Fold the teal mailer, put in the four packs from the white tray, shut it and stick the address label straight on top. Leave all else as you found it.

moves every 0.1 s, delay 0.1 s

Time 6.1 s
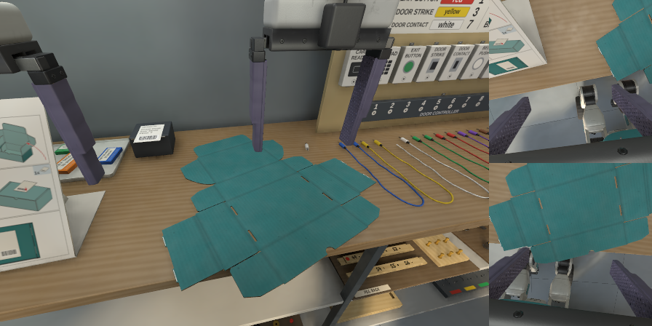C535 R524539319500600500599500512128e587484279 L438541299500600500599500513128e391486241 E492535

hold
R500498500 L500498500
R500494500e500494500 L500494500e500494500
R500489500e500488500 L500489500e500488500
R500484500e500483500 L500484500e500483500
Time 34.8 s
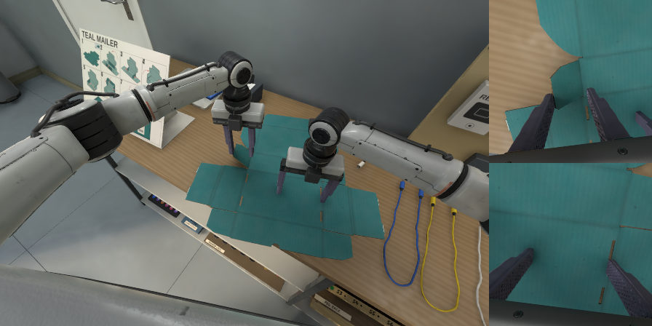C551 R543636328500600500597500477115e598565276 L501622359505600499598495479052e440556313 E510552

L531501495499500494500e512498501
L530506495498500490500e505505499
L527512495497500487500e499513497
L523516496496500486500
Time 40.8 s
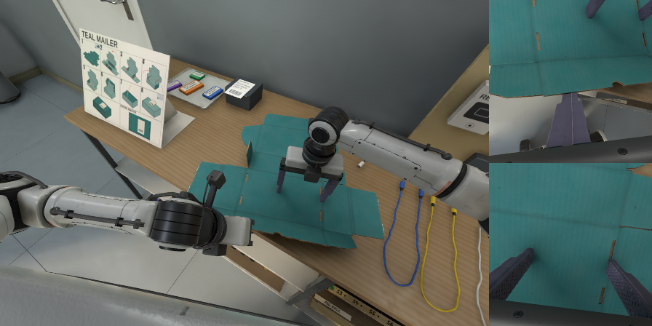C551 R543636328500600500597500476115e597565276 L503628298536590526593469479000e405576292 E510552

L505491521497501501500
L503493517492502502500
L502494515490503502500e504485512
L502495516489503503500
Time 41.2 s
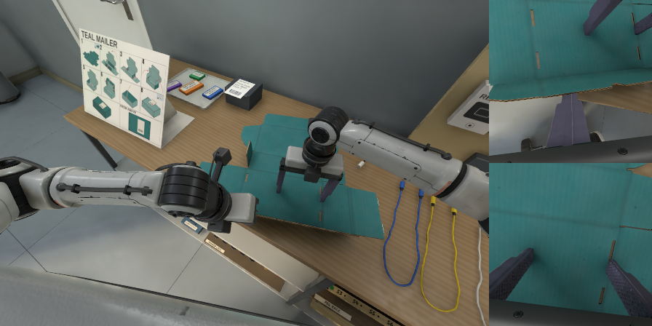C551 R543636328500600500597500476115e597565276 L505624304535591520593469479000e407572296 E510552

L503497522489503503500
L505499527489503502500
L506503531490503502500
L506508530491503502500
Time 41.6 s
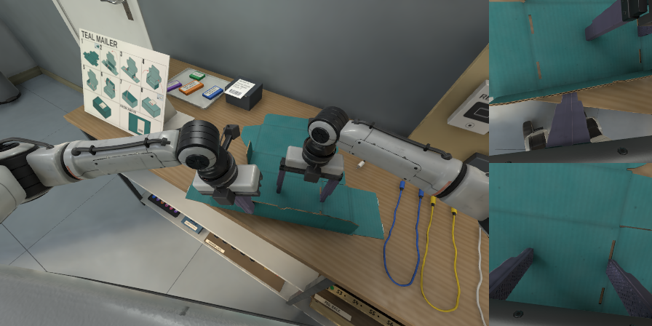C551 R543636328500600500597500476115e597565276 L506623312532595503593470480000e411567301 E510552

L505515527494502501500
L504520523
L503523516
L502526515
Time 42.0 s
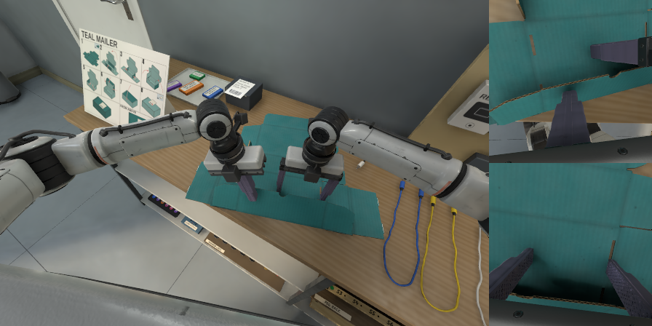C551 R543636328500600500597500476115e597565277 L508627321530595492593469479000e417568304 E510552

L501530514
L501531511
L500530510
L500526508
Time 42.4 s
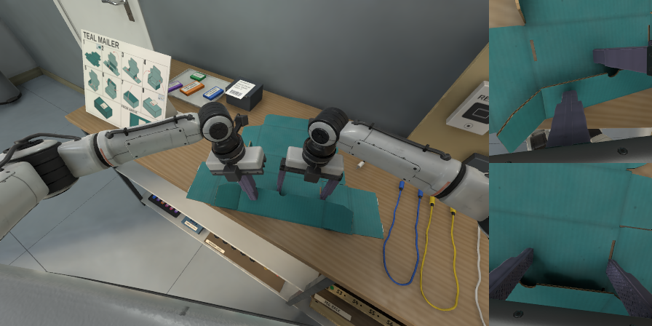C551 R544636329500600501597500476115e598565278 L509630324531595493592468478000e418569304 E510552

L498500500
L497482492e494490503
L494472476
L492472465
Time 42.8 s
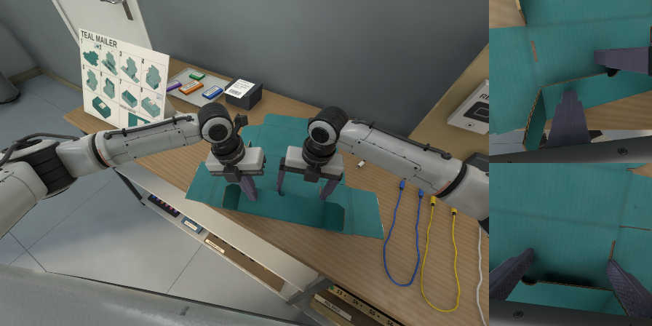C551 R543636328500600500597500477115e597565276 L508628322530595494593469479000e417568303 E510552

L494484475
L498495492
hold
hold
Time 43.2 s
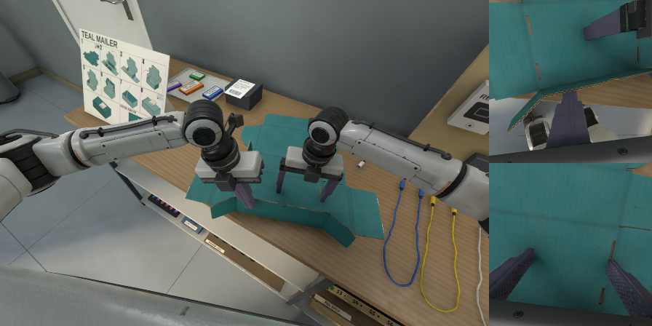C551 R543636328500600500597500476115e597565276 L506620312530595494593469479000e412566303 E510552

hold
hold
L489506485500501503500
L477512470501501506500
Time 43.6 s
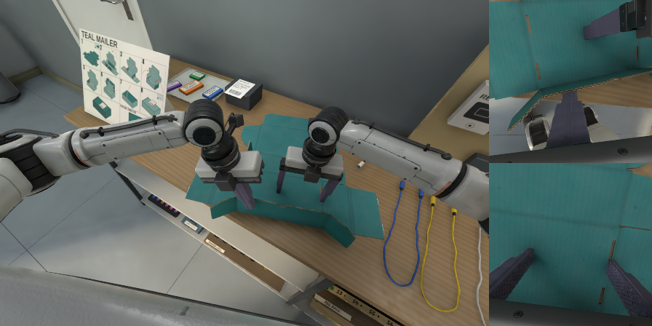C551 R543636328500600500597500476115e597565276 L506620311530595494593470479000e413566303 E510552

L466517470501500506500
L458521478501500505500
L455525492500500504500
L459526507
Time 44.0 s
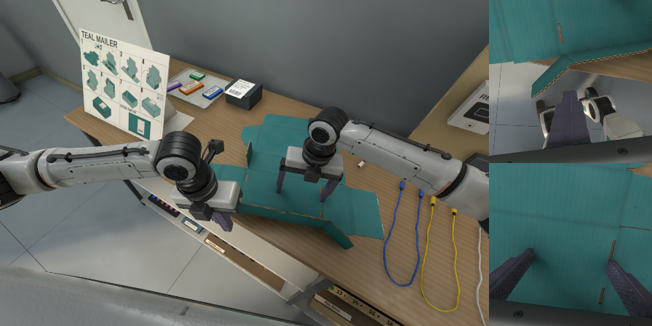C551 R543636328500600500597500476115e597565276 L489628299522598496595478478000e402567297 E510552

L471519523
L483509534
L493503539500500501500e504493508
L499502539
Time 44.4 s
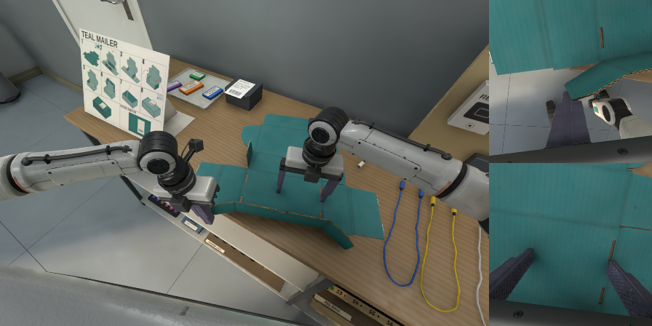C551 R543636328500600500597500476115e597565276 L478634310521598496595479478000e393564290 E510552

L508501538
L515499536
L524497531
L529498525
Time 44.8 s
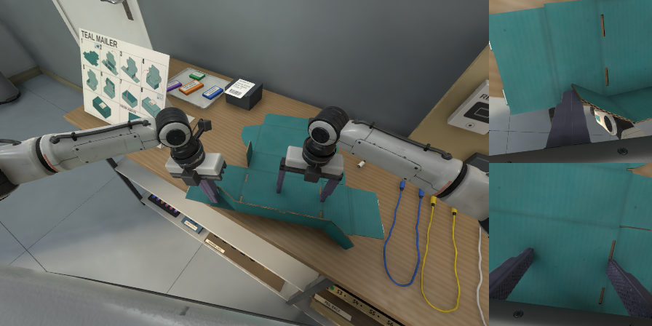C551 R543636328500600500597500476115e597565276 L483633325520598495595479478000e399563296 E510552

L531500517
L530501510
L529502503
L528502497500500499500
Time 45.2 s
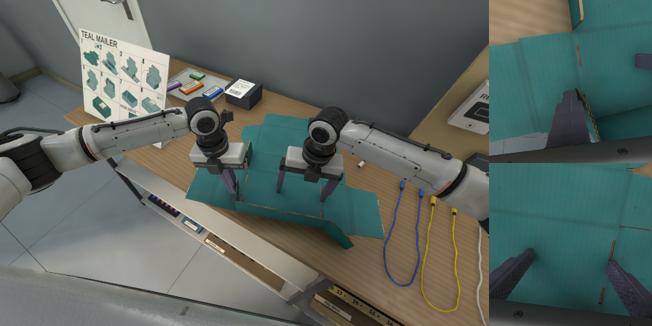C551 R543636328500600500597500476115e597565276 L496633330520598495595480478000e413565303 E510552

L527503491499500494500
L524504486498500490500e498507495
L517504483498500492500
L511503483
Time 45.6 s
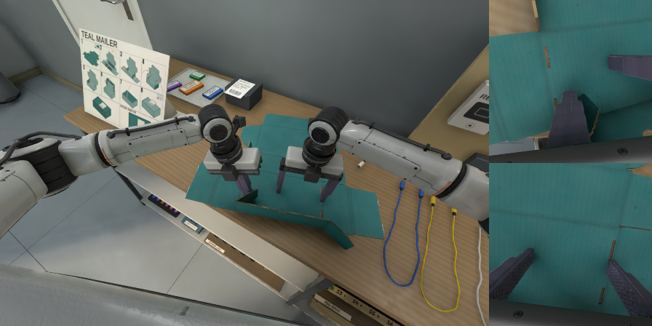C551 R543636328500600500597500476115e597565276 L506634325528596494593471478000e417568303 E510552

L506503485
L503503490
L500501505
L497499521500500501500
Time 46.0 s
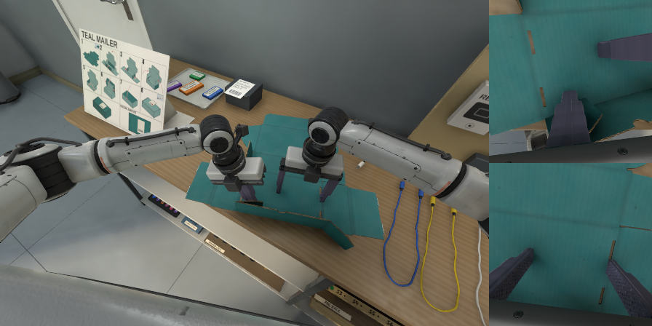C551 R543636328500600500597500476115e597565276 L509634320530595493593469478000e417570302 E510552

L490498530501500506500
R500514498499499500460 L482497531502500510500
R500503498499499500460 L476492522501500507500
R501489497500499500460 L474486510
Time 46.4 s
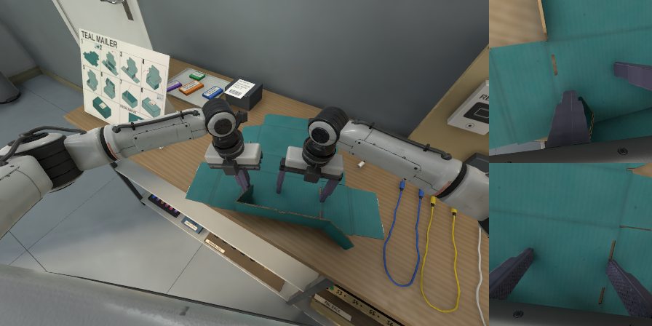C551 R543636328500600500597500476115e597565276 L503632331521598495595478478000e420567305 E510552

R503470496 L476479502
R506455495500500501460 L482474498501500501540
R512455490500500503460 L496470500502500504540
R518461483500500505460 L509468504503500508540e518480515
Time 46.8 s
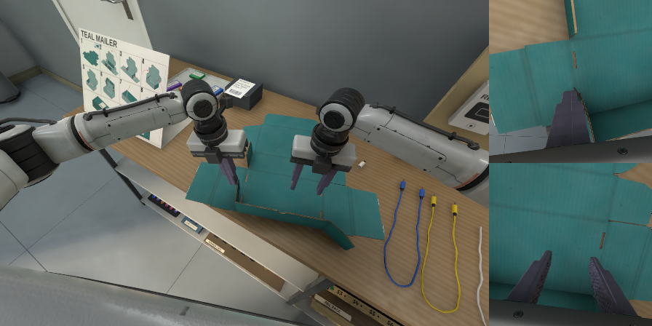C551 R545622325499600500597501477048e601561275 L494622332520598496596480478000e412562304 E510552

R523470476501500506462 L519470506504500509540
R525478471501500507500 L522476506504499509500
R521489466500500506500 L523490502503499506500
R515498461500500505500 L524502500502500504500
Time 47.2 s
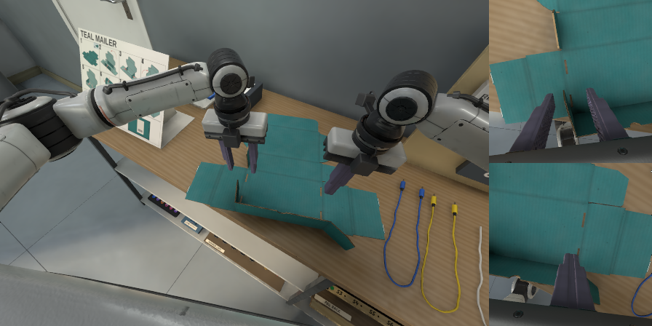C551 R554610314490599503597511477000e615556265 L502610334508600502597493478050e424554310 E510552

R509503456500500505500e527496461 L524511498502500503500
R506504454500500505500 L523516496503500502500
R503506456500500504500 L518519496503500502500
R501507462500500504500 L513521497502500502500
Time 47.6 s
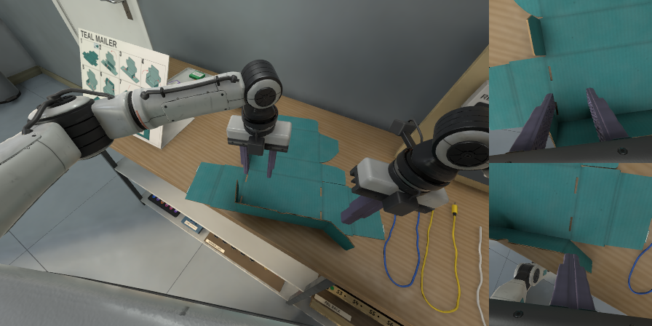C551 R558611295483598504596518478000e627555248 L512616333503600505597498478050e436555312 E510552

R500511471 L508525499501500501500
R500516478 L504529499
R500521484 L501531500
R500523489 L500531500
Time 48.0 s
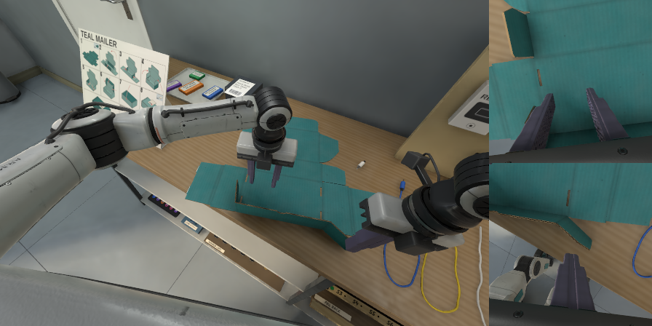C551 R558616283480598505595521478000e631554235 L515627332501600506598500478050e441559311 E510552

R502523493 L500528500
R502523496 L500523500e501508497
R502521498 L500518500e500505498
R502520499 L500519500e501506498
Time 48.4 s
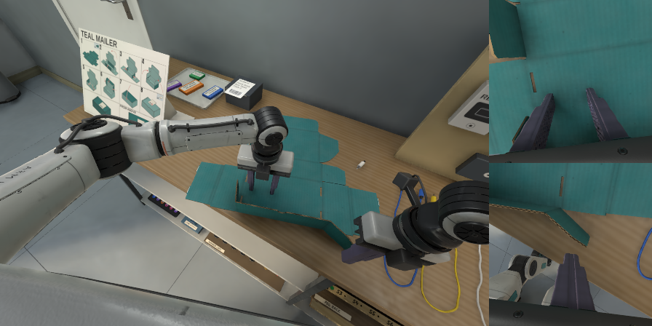C551 R559626281480598504595521478000e632556232 L515636333502600507598500478050e442564309 E510552

R504517504 L500520500
R507514508
R515509518
R522505527
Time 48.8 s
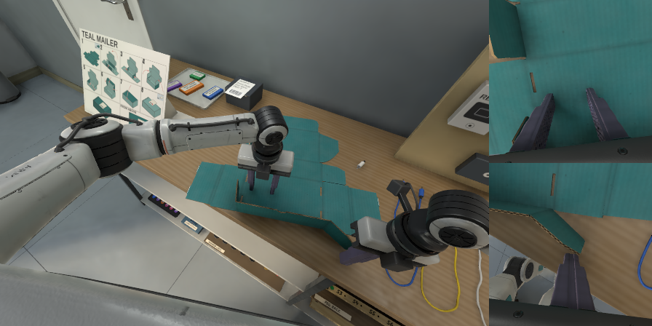C551 R561633283480598504595521478000e632558232 L515636333501600506598500478050e442563310 E510552

R523503533
R517502536
R510500538e493504520
R502498539e490504526
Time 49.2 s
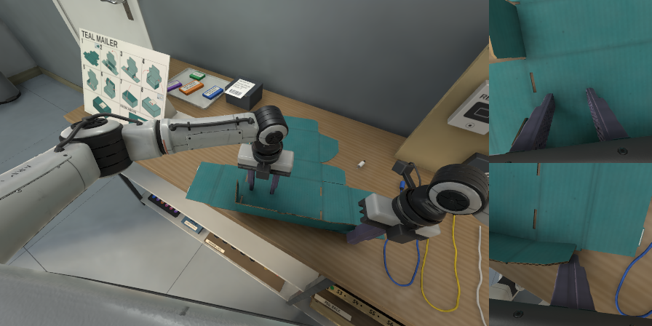C551 R570633296480598504595521478000e631558235 L515636333501600506598500478050e442563310 E510552

R492498538
R484498535
R479499528
R476500521
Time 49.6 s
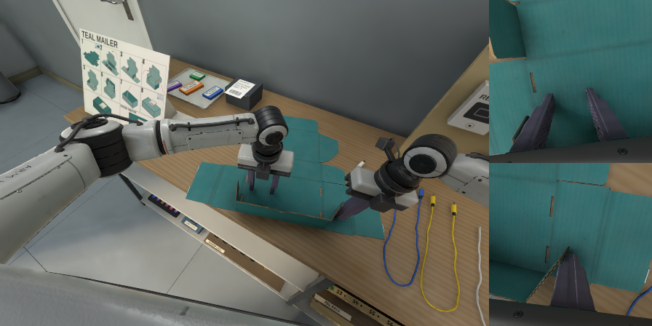C551 R565632311480598504595521478000e625562247 L515636333501600506598500478050e442563310 E510552

R475502515
R475502511501500501500
R473503505502500506500
R473504499502500511500
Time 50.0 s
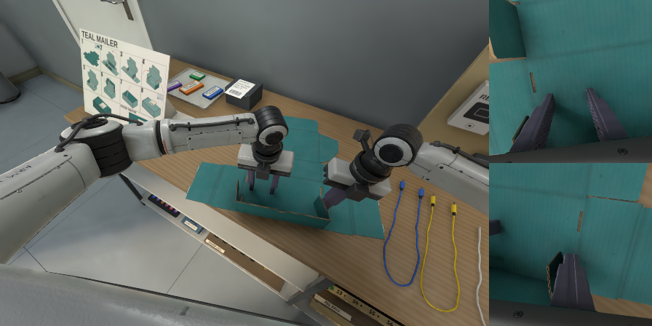C551 R554632316479598505595522478000e618565256 L515636333501600506598500478050e442563310 E510552

R477504493 L500520500501500500500
R483503490501500503500
R487503489
R494503492
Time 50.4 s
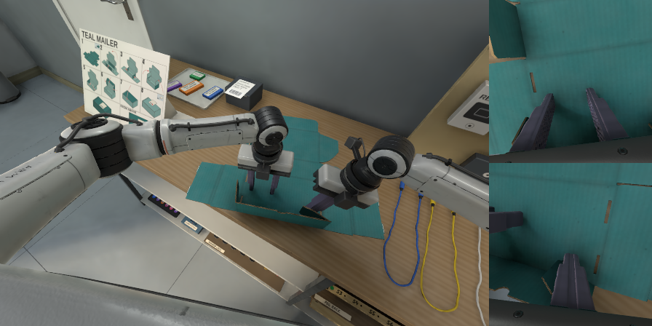C551 R545633313470595507593531479000e618568255 L515636333501600507598500478050e442563310 E510552

R503501505
R512500518499500499500
R523498523498500495500
R528498521497500491500e496488516
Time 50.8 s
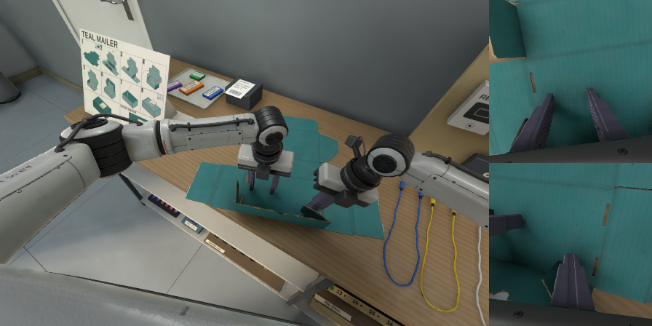C551 R547633316472596507593529478000e617568255 L515636333501600507598500478050e442563310 E510552

R520499513498500493500
R508500506499500497500
hold
hold
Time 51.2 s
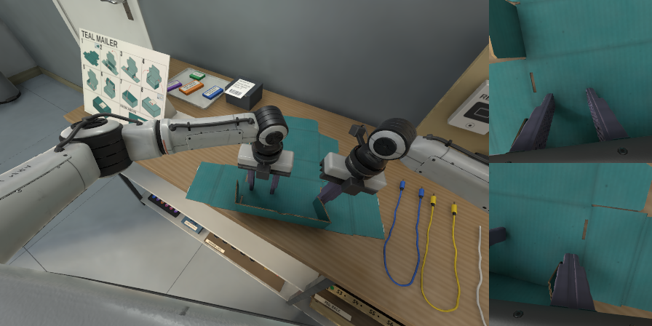C551 R554632319479598504595521478000e616565259 L515636333501600507598500478050e442563310 E510552

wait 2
R500503503
R501504504
R501504503
hold
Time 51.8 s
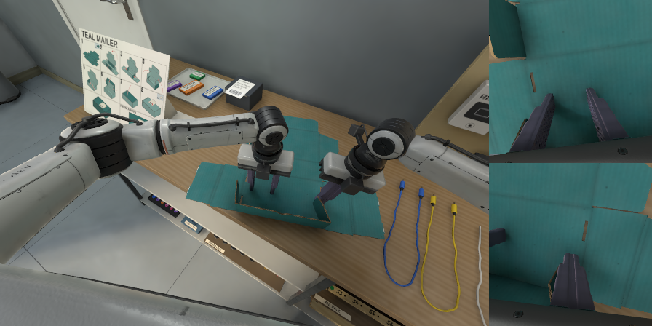C551 R554632320480598505595521478000e616565260 L515636333501600507598500478050e442563310 E510552

hold
R503501501
R514497499499500499500
R526493496499500498540
R532491497499500498540
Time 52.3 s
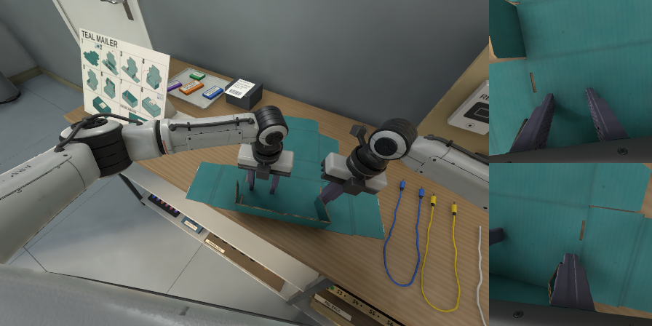C551 R556632319480598504595520478000e617564259 L515636333501600507597500478050e442563310 E510552

R531492502499500498540
R527496516499500496540
R521501530498500494520
R517505539498500493500
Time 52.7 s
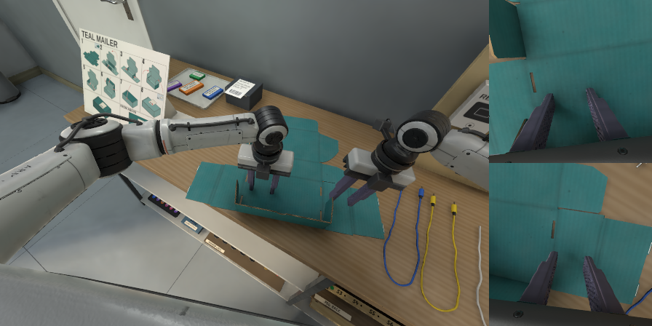C551 R569628321484599504596516478048e621561256 L515636333501600507597500478050e442563310 E510552

R516508542498500493500
R514515539
R510522533
R506520521
